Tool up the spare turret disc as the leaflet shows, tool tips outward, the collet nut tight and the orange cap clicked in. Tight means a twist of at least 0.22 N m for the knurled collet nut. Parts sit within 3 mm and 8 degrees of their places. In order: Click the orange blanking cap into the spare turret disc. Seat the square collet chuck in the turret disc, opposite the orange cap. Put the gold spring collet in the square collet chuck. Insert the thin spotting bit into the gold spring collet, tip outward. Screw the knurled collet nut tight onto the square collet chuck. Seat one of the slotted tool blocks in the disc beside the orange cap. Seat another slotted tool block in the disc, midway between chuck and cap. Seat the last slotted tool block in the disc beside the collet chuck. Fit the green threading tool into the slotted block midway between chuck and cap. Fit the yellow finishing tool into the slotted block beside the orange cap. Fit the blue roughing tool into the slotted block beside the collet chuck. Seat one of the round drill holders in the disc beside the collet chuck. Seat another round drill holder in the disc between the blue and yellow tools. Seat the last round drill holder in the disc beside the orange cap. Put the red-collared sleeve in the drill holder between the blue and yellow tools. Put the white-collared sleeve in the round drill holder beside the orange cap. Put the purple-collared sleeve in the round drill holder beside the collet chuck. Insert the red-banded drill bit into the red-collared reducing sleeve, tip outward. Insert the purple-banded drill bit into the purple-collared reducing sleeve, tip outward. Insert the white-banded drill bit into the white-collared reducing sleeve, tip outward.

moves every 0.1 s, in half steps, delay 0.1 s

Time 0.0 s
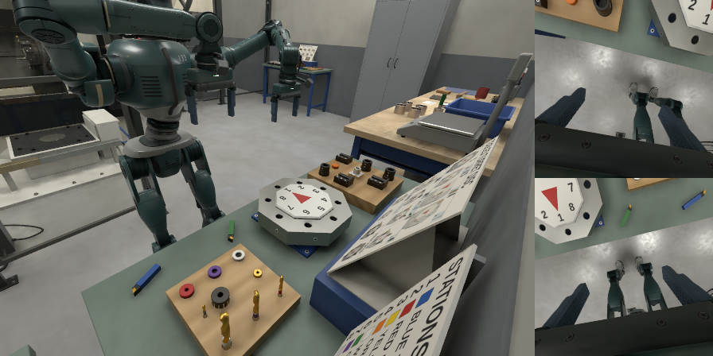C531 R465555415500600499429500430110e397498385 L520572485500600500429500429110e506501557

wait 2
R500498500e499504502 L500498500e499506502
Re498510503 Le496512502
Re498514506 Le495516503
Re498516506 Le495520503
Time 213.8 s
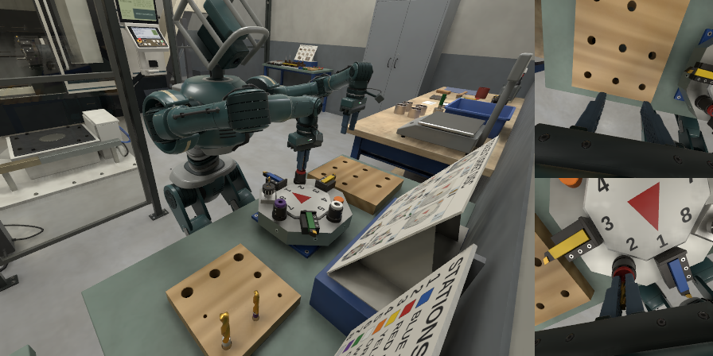C531 R535604438500600500413500450008e492537378 L582581480500600500429500429053e565554548

R500500500500500500519
hold
hold
hold
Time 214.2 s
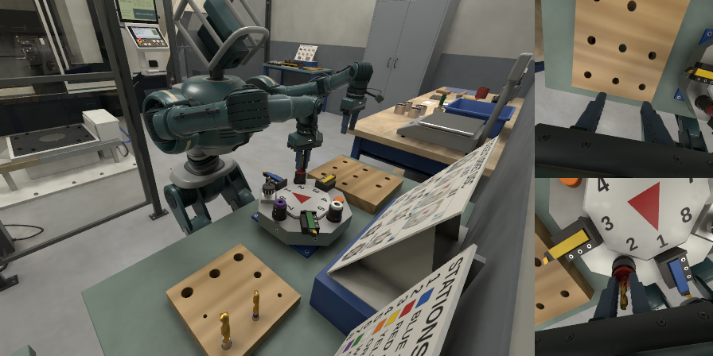C531 R535604438500600500413500450023e492538378 L582581480500600500429500429053e565554548

R500496500
R500480500
R500458500
R500436500
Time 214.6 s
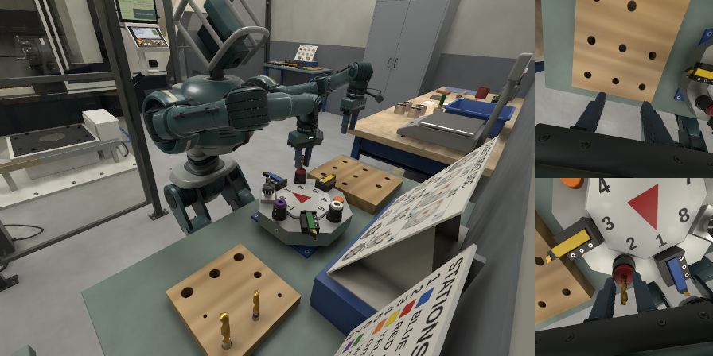C531 R535601438500600500413500450027e492537378 L582581480500600500429500429053e565554548

R500424497
R494434482
R486454460
R476480427e453492447
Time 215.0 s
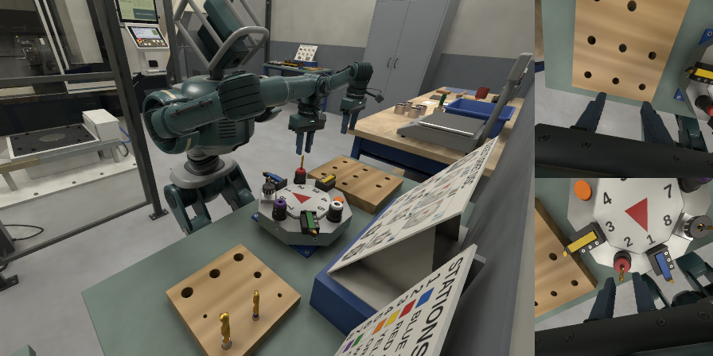C531 R534587436500600500413500450027e489531378 L582581480500600500429500429053e565554548

R469498401e438502430
R465512387e429514423
R463518383e423522426
R461520382e418524432
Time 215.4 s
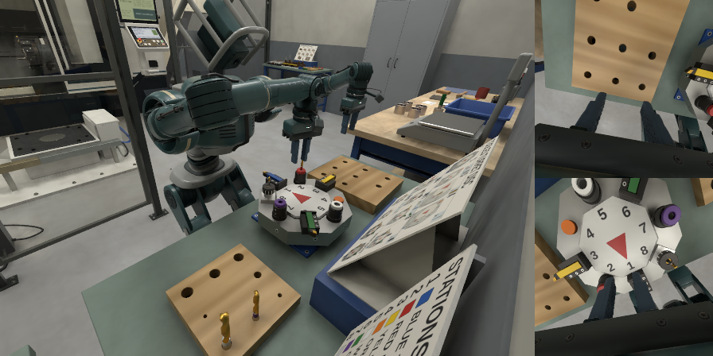C531 R527587414500600500413500450027e477531363 L582581480500600500429500429053e565554548

R462520380e417524441
R464520382
R463520383
R464520382
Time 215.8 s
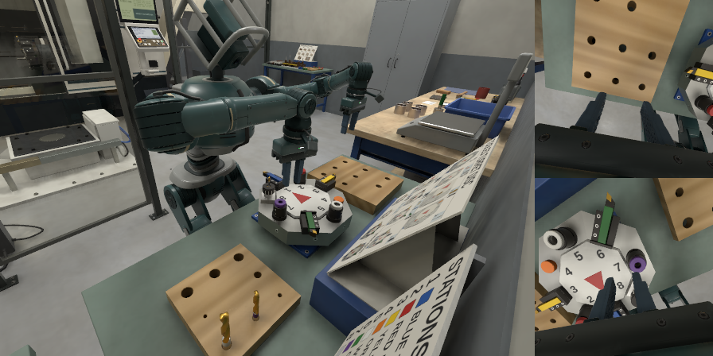C531 R520591388500600500413500450027e459537350 L582581480500600500429500429053e565554548

R464520382
R464520382
R464520382e433522485
R464520382e441514491
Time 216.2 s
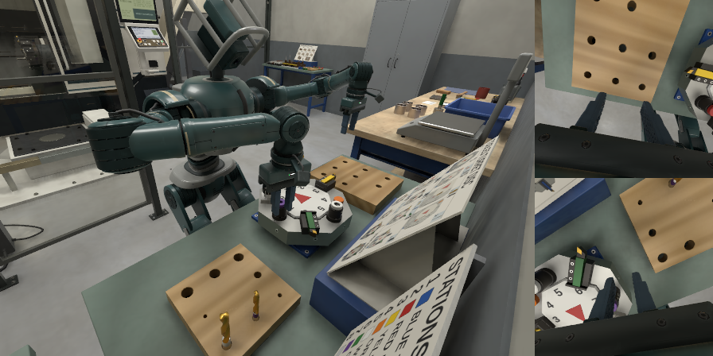C531 R511596359500600500413500451027e439545342 L582581480500600500429500429053e565554548

R464518382
R464518382
R464520384
R471520402
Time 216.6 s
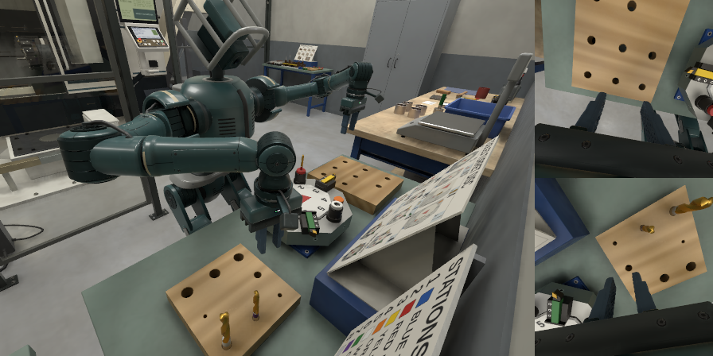C531 R504600337499600500413499451027e431548341 L582581480500600500429500429053e565554548

R477518423498500499500
R484516449
R489516468
R497514485
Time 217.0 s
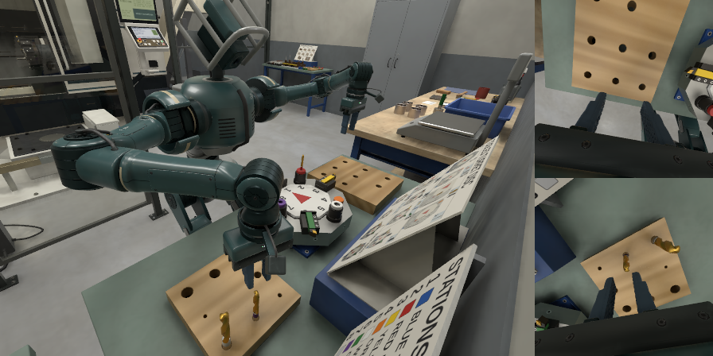C531 R499604322499600500413500451027e427551340 L582581480500600500429500429053e565554548

R499510494
hold
R500502500
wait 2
R501518498
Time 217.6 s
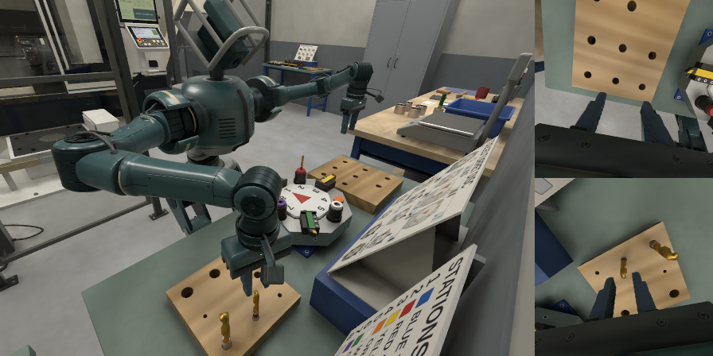C531 R499606320499600500413499451027e427552340 L582581480500600500429500429053e565554548

R501536498
R500552500e504512498
R500558500e504514498
R500558500e504516498
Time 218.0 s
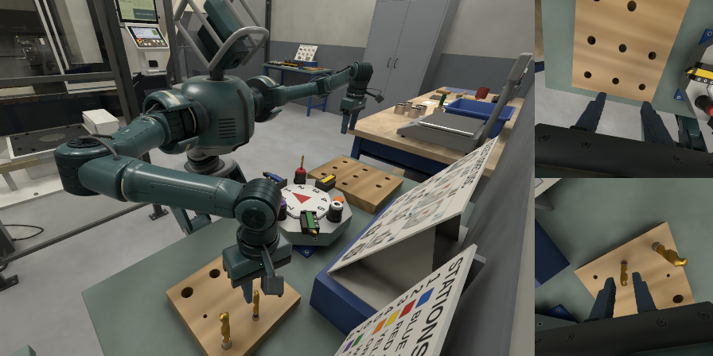C531 R499613320499600500413499451027e428554340 L582581480500600500429500429053e565554548

R500552500
R500540500
R500526500
R500516500
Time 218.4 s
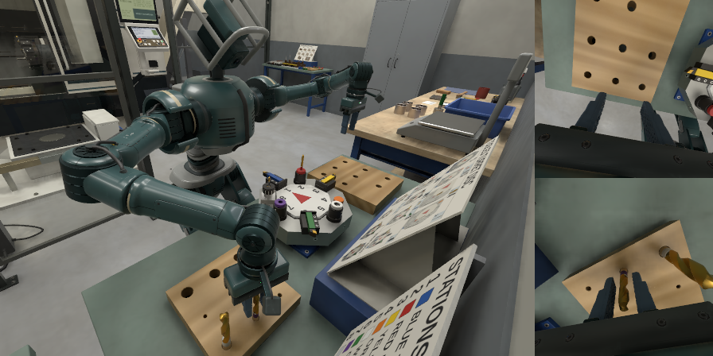C531 R499624320499600500413499451027e428557340 L582581480500600500429500429053e565554548

R500510500
hold
hold
hold
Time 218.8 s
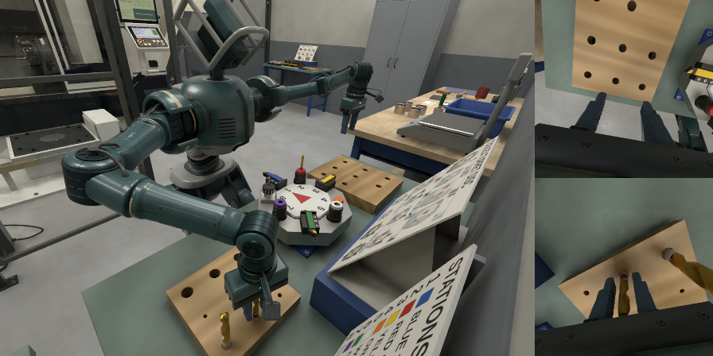C531 R499626320499600500413499450027e429558340 L582581480500600500429500429053e565554548

R500500500500500500474
hold
hold
hold
hold
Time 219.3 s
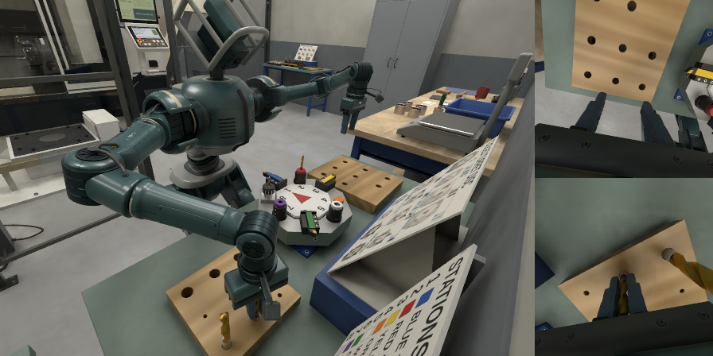C531 R499626320499600499413499450012e429558340 L582581480500600500429500429053e565554548

hold
R500490500
R500470500
R500448500
R502436501
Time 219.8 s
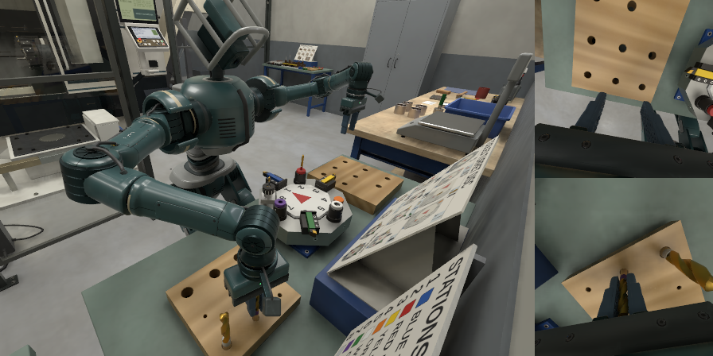C531 R499620320499600499413499451012e428556340 L582581480500600500429500429053e565554548

R506426515
R510418539
R515422568
R520434593e509466505
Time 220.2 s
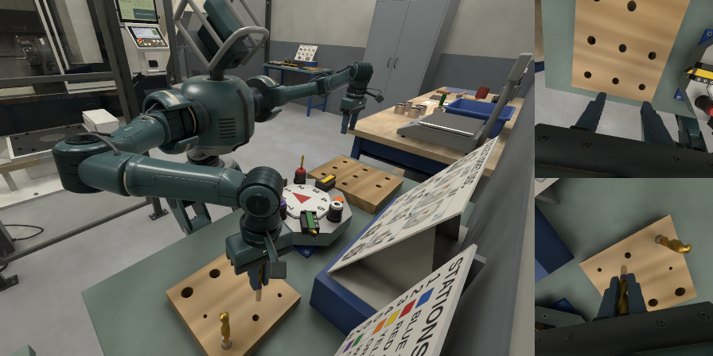C531 R501606326500600499413499451012e428552340 L582581480500600500429500429053e565554548

R524448608
R526460615
R528470619500500500500
R526474621
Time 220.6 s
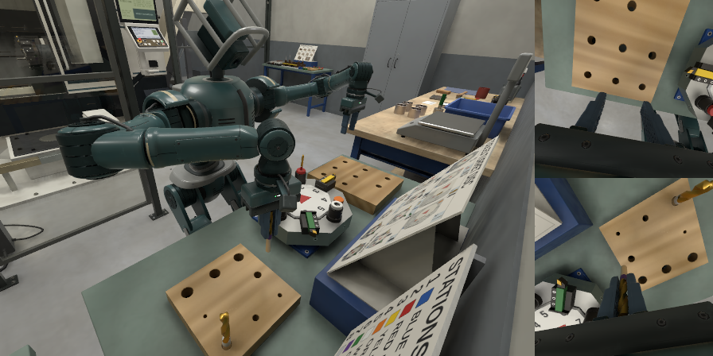C531 R506595349500600499413499451012e431546341 L582581480500600500429500429053e565554548

R526474621e552470511
R528474619e560466515
R524480608e560470517
R520486593
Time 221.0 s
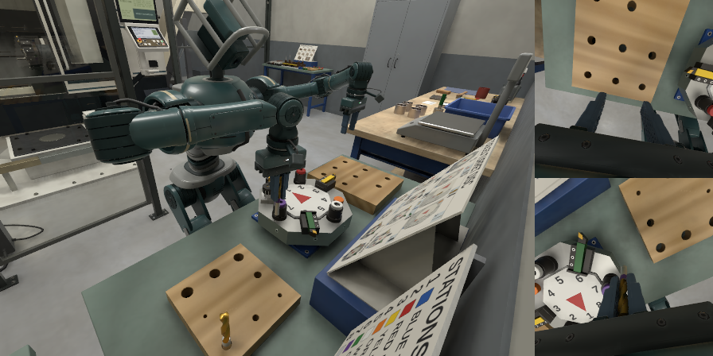C531 R511589375500600498413499451012e442540344 L582581480500600500429500429053e565554548

R515494568
R511500544
R507506523
R504508511
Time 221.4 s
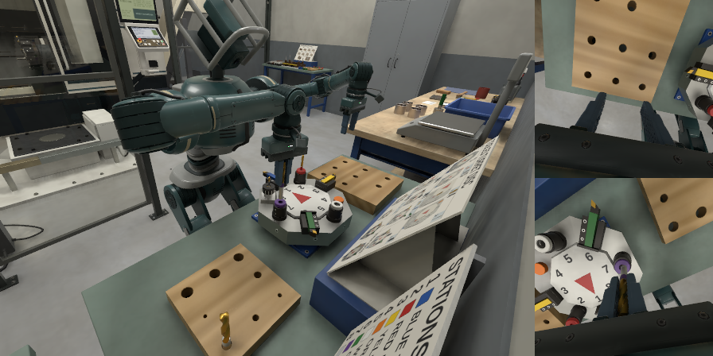C531 R514588388500600499413500451012e451537347 L582581480500600500429500429053e565554548

R502506504
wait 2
R500500500
hold
R500504500
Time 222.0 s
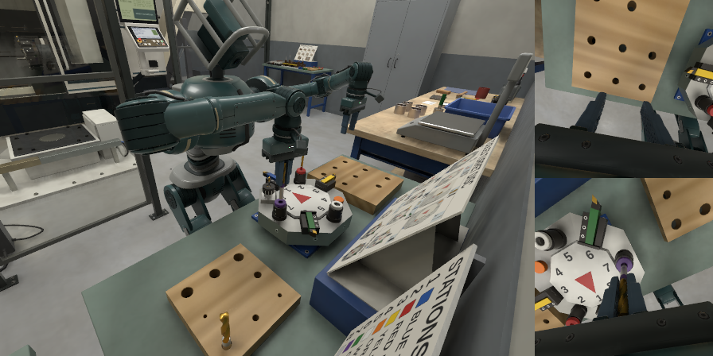C531 R514590389501600499413500450012e453537347 L582581480500600500429500429053e565554548

R499512502
R497518500498500499500
R498520499
R500526500
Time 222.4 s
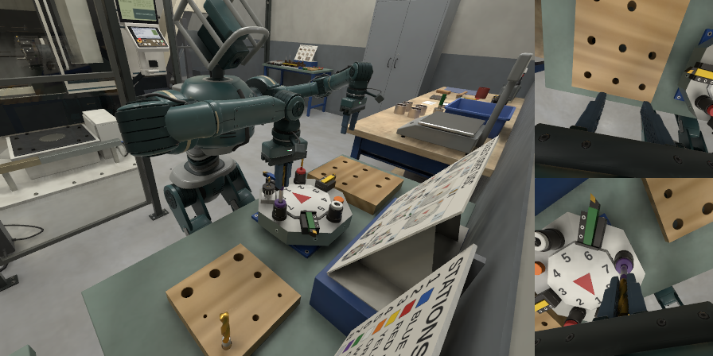C531 R514592389501600498413500451012e453538347 L582581480500600500429500429053e565554548

R500538500
R500540500
R500530500
R500520500
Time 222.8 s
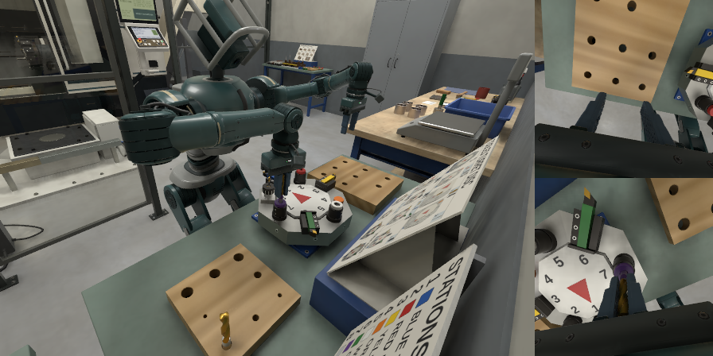C531 R514601389501600498413500450012e454542346 L582581480500600500429500429053e565554548

R500514500
R500508500
hold
hold
R500502500500500500519
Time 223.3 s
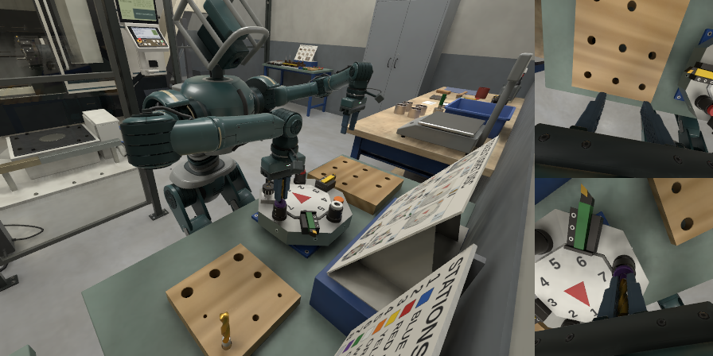C531 R514602389501600498413500450012e454543346 L582581480500600500429500429053e565554548

hold
hold
hold
hold
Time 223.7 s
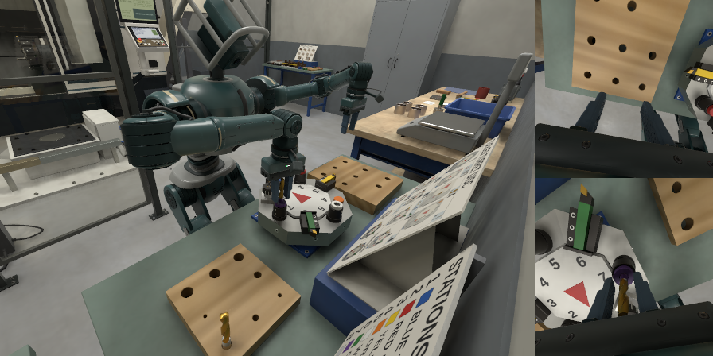C531 R514603389501600498413500450031e454543346 L582581480500600500429500429053e565554548

hold
R500490500
R500470500e498478506
R500448500
R499428502
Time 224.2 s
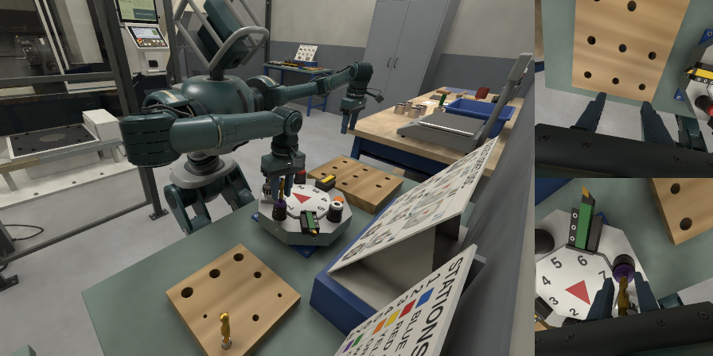C531 R514600389501600498413500450031e453541346 L582581480500600500429500429053e565554548

R498422499
R496426492
R490448471500500503500
R479476440
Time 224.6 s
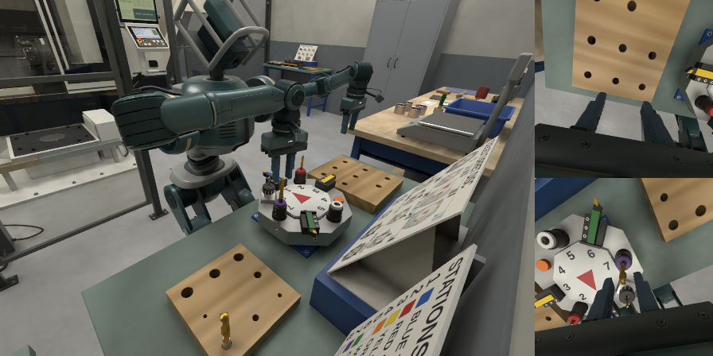C531 R514584388501600498413500450031e451535348 L582581480500600500429500429053e565554548

R469500414e437516480
R463518396e427526480
R461526389e427532483
R460530386500500500500e432536486
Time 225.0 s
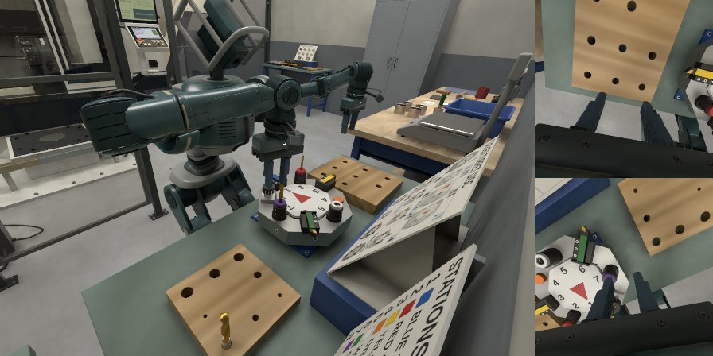C531 R508583371500600499413499451031e439538344 L582581480500600500429500429053e565554548

R460528386e438530491
R460528386
R460528386
R460530386
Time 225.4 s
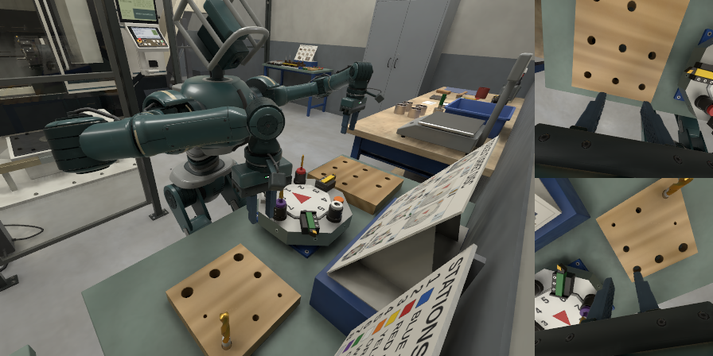C531 R499589347500600499413500451031e426545342 L582581480500600500429500429053e565554548

R462528388
R463528389
R466526399
R472526416e497502500
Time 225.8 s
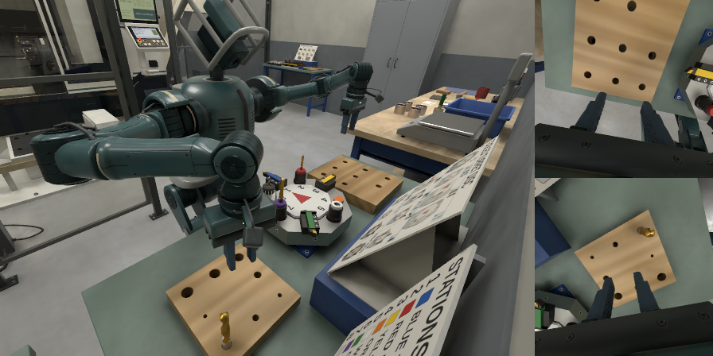C531 R491595322499600499413499451031e419550341 L582581480500600500429500429053e565554548

R479522440e500500500
R489518463
R495514481
R499512492
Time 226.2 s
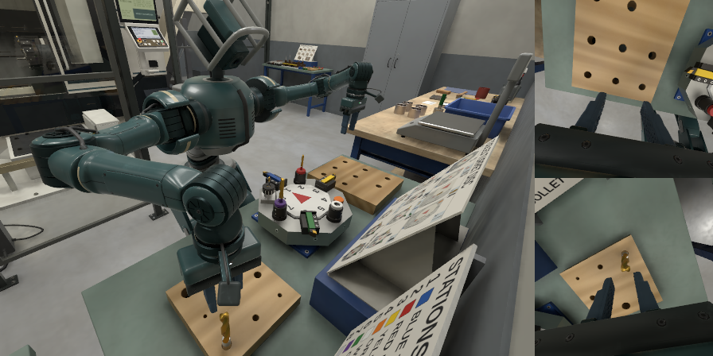C531 R486600309499600499413499451031e419551341 L582581480500600500429500429053e565554548

R500508497
hold
hold
hold
